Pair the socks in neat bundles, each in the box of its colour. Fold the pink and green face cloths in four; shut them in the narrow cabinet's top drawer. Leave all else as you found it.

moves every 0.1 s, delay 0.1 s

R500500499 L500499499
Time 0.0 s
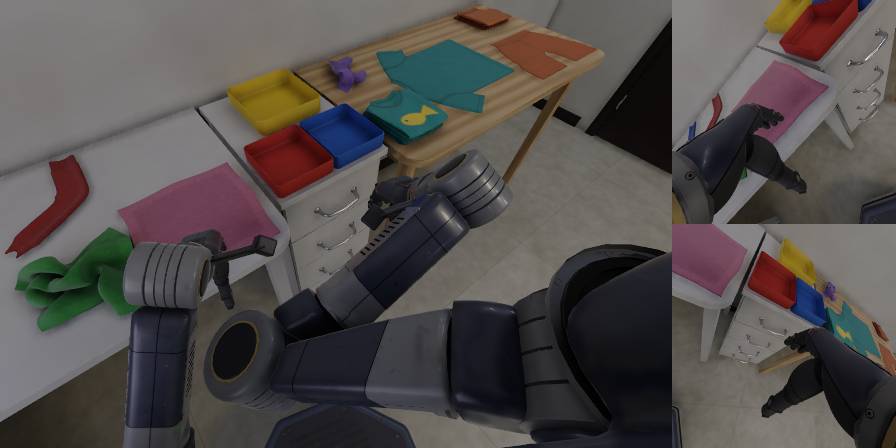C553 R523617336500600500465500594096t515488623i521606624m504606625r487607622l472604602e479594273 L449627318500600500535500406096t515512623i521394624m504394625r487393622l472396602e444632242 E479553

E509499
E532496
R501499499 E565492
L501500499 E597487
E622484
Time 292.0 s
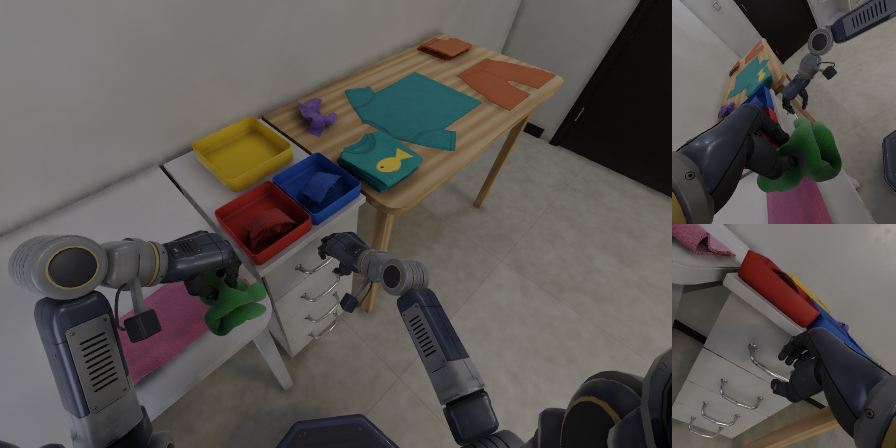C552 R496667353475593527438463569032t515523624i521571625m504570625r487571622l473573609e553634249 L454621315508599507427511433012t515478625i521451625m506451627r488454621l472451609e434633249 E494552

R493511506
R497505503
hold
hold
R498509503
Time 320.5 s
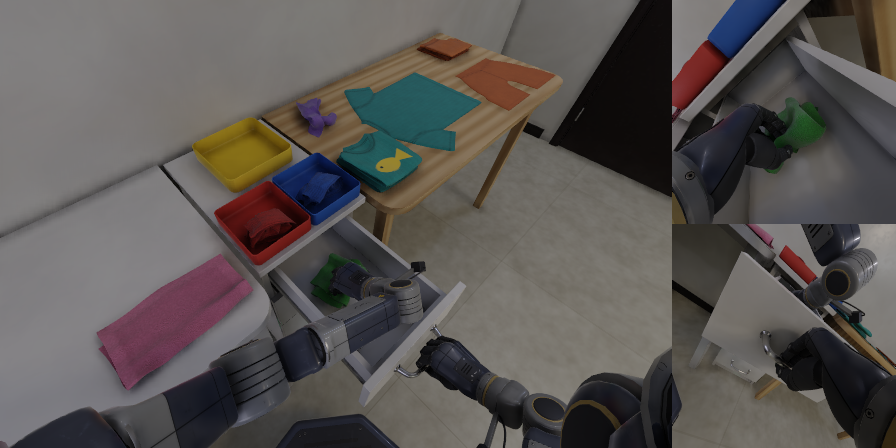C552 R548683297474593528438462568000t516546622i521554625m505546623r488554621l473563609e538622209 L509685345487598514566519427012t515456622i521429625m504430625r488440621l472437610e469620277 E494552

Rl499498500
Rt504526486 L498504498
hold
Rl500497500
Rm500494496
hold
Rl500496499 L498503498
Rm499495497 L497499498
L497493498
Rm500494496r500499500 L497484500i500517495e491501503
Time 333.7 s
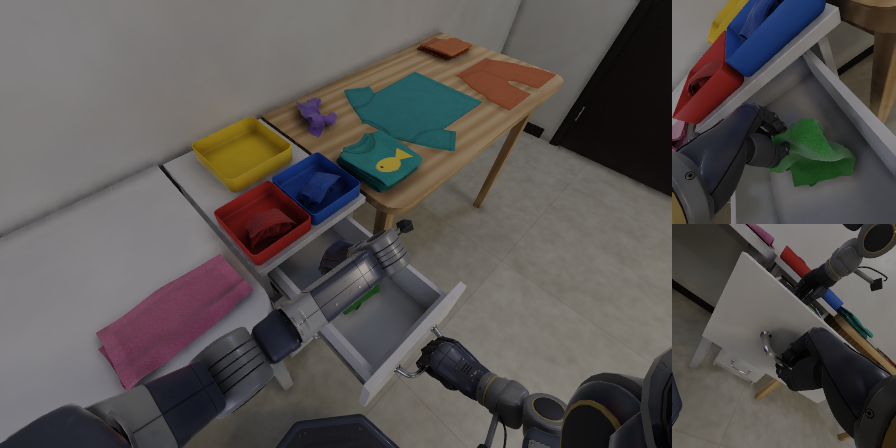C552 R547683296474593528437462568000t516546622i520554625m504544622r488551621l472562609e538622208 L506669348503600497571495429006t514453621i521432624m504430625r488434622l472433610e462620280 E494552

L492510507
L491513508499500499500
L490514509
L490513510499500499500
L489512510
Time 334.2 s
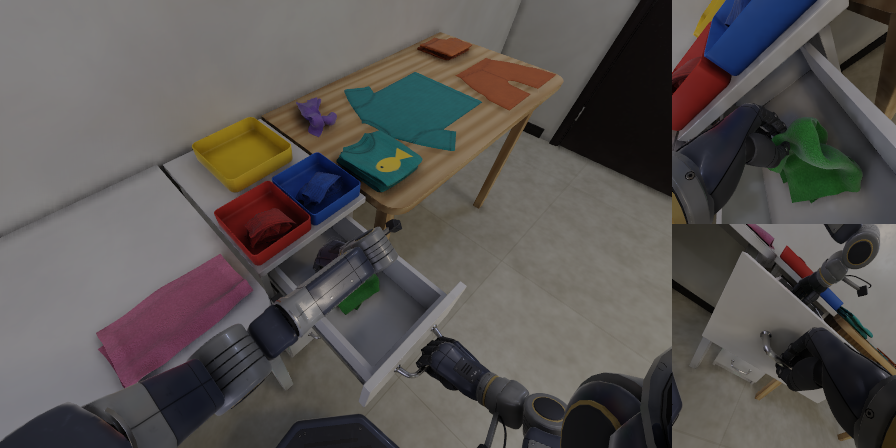C552 R547683296474593528437462568000t516546622i520554625m504544622r488551621l472562609e538622208 L501676352505600495571493430006t514453621i521432624m504431625r488434622l472433610e461620281 E494552

L489512509500500499500
L490510508500500499500
L492508507
L494505506
L495503504
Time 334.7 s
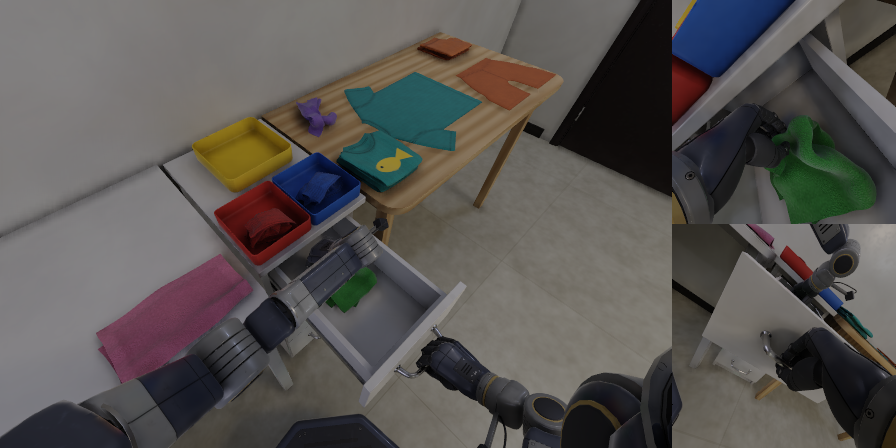C552 R547683296474593528437462568000t516546622i520554625m504544622r488551621l472562609e538621208 L497682357506600494570492430006t514453621i521432624m504430625r488434622l472433610e461619282 E494552

hold
L499500500
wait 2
Lt505478488
L499498499t504489494i500510498m500506498r500498500l500497500
L499498499501500501500t502512502i500499500m500499500r500493500l500492500
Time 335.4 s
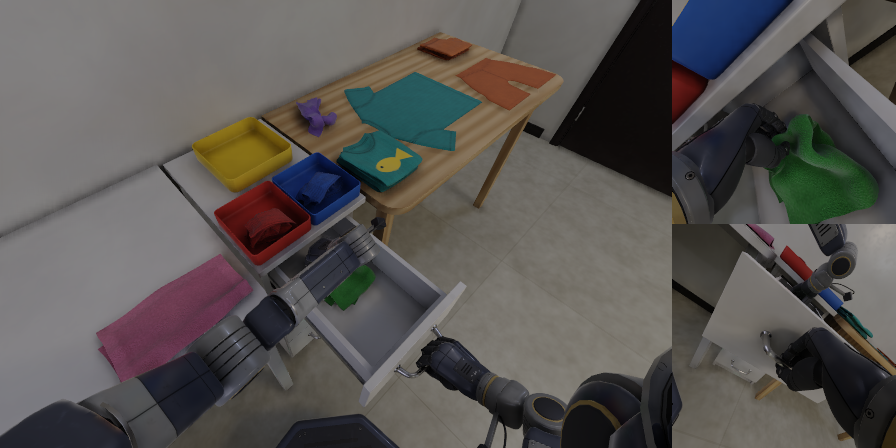C552 R547683296474593528437462568000t516546622i520554625m504544622r488551621l472562609e538622208 L496683359506600494570492430006t514453621i521432624m504430625r488434622l472433610e461618283 E494552

L499498499t501528503i500493501m500494500r500490500l500490500
L500498498501500501500t501530503i500492501m500493500r500491500l500492499
L500497498t500525501i500493500
L500497499501500501500t500509500i500497500
Lt500501500
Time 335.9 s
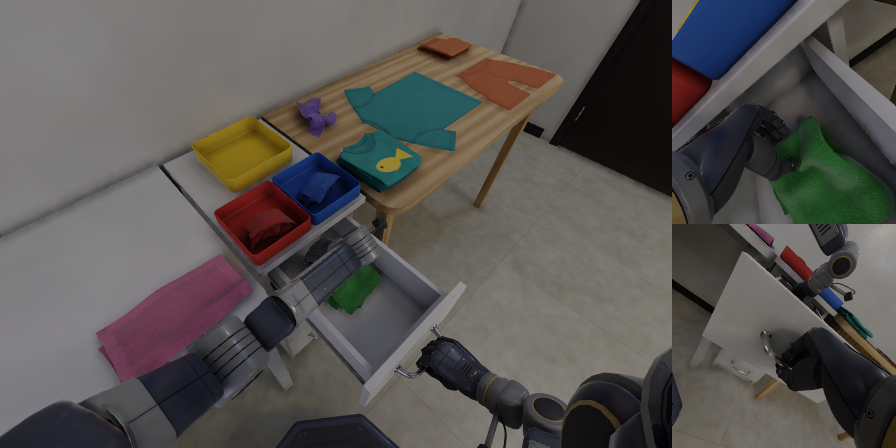C552 R547683296474593528437462568000t516546622i520554625m504544622r488551621l472562609e538622208 L496682358504600495571494429044t515483624i521424625m504424625r488423622l472422609e461618283 E494552

L500498499t500497500i500501500
L500497499501500501500i500501500
hold
L499498499501500500500
L499498499501500500500
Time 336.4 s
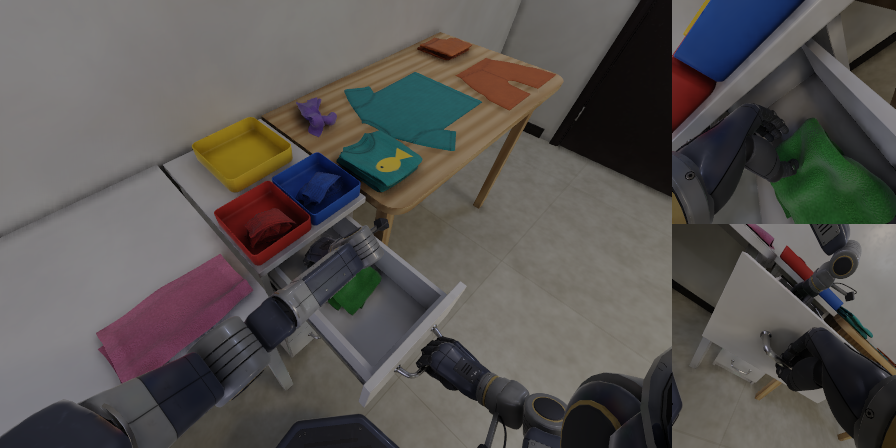C552 R547683296474593528437462568000t516546622i520554625m504544622r488551621l472562609e538622208 L496681359502600497571496429044t515483624i521424625m504423625r488423622l472421609e461618283 E494552

hold
hold
L500498498502500502500
L501495498505500504500
L502491496507500507500
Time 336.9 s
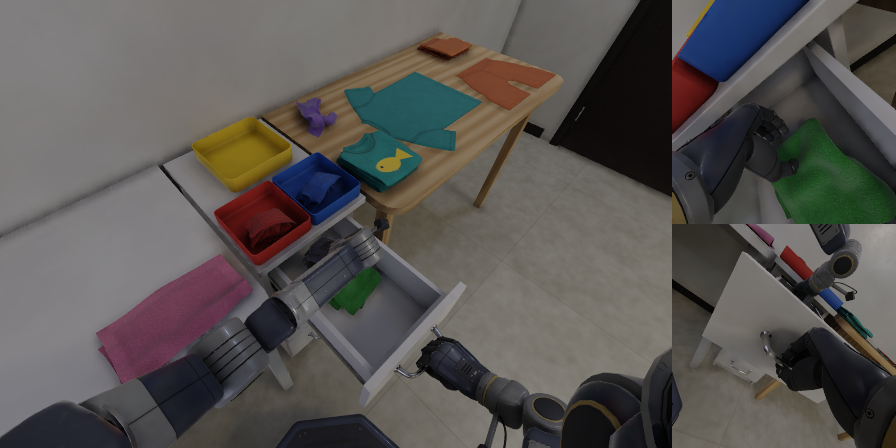C552 R547683296474593528437462568000t516546622i520554625m504544622r488551621l472562609e538622208 L496681358501600499571498429044t515483624i521424625m504423625r488423622l472421609e461619282 E494552

L504488495508500509500
L507484492508500508500
L509481490508501507500
L508479488505503505500
L508479487502504503500
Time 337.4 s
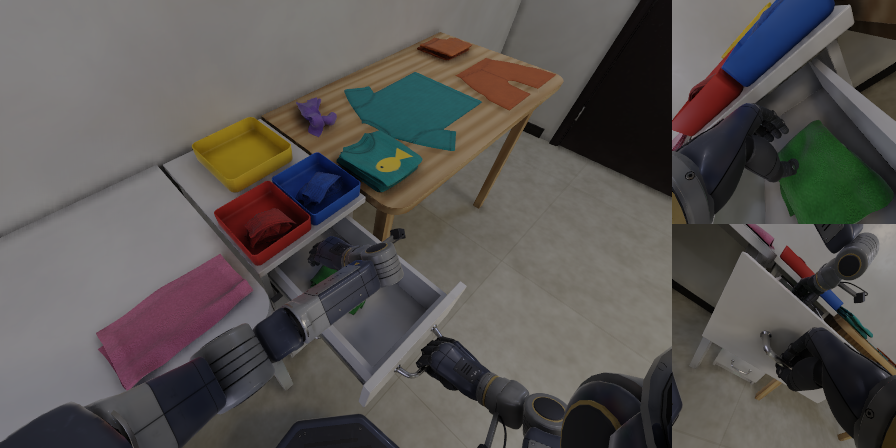C552 R547683296474593528437462568000t516546622i520554625m504544622r488551621l472562609e538621208 L498673356487598513569518430044t515483624i521424625m504423625r488423622l472421609e463619280 E494552

L507479488500505501500
L507478489499506499500
L506478489499506498500
L505478489499506499500
L504481490499506499500
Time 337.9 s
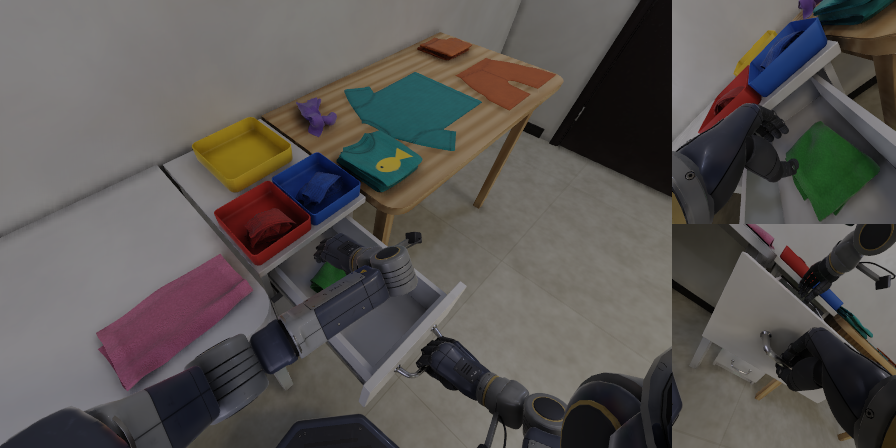C552 R547683296474593528437462568000t516546622i520554625m504544622r488551621l472562609e538622208 L503662350488598515562520424044t515483624i521424625m504423625r488423622l472421609e460622278 E494552

L504484491499505499500
L503487493499503499500e497499503
L501491495499502500500
L500495497
hold
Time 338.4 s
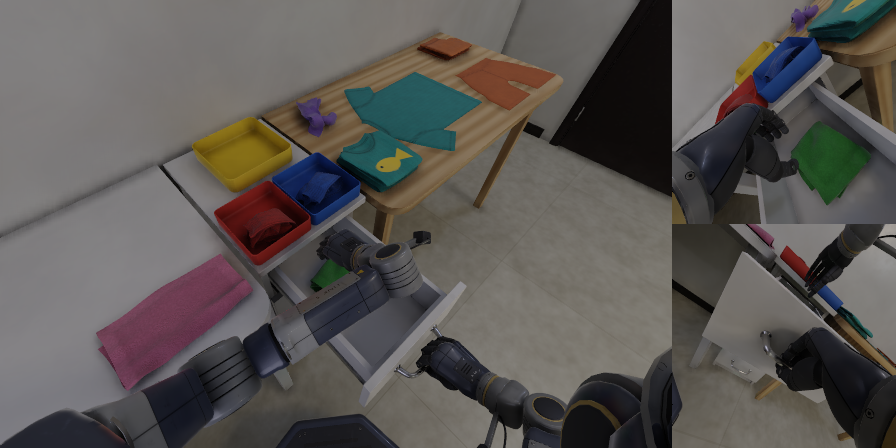C552 R547683297474593528437462568000t516546622i520554625m504544622r488551621l472562609e538622208 L505654346490598514556518419044t515483624i521424625m504423625r488423622l472421609e458623277 E494552

hold
hold
L503504500500498499500
L506509501499496499500
L508514502499494499500
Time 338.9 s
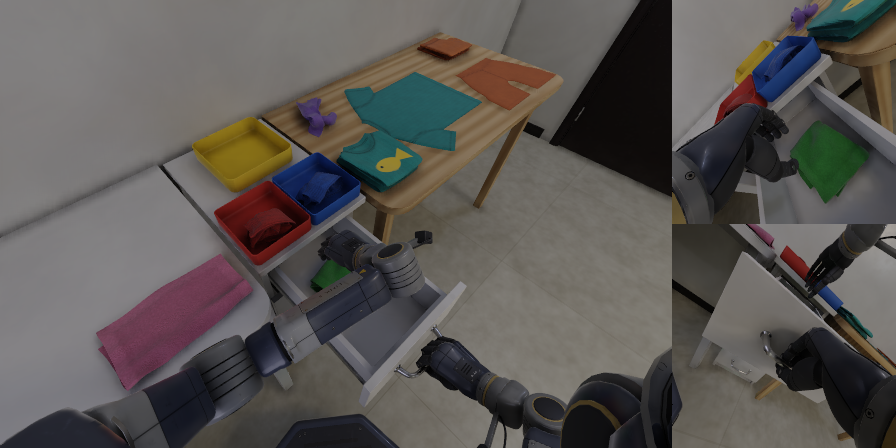C552 R548683297474593528437462568000t516546622i520554625m504544622r488551621l472562609e538622208 L506655346490599514557517420044t515483624i521424625m504423625r488423622l472421609e459622278 E494552

L510518502499492498500
L510520502498491498500
L509520502498492498500
L507521501498492498500
L505521500498492498500
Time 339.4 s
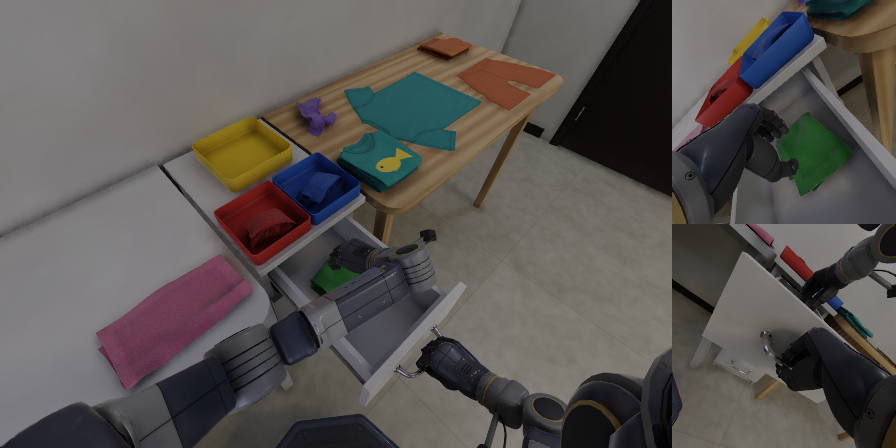C552 R547683296474593528437462568000t516546622i520554625m504544622r488551621l472562609e538621208 L511666347491599509569512429044t515483624i521424625m504423625r488423622l472421609e467618280 E494552

L504521500499494498500
L504522500500496498500
L502523500500497499500
Rt507527485m501495498 L501522500500497499500
L501519499
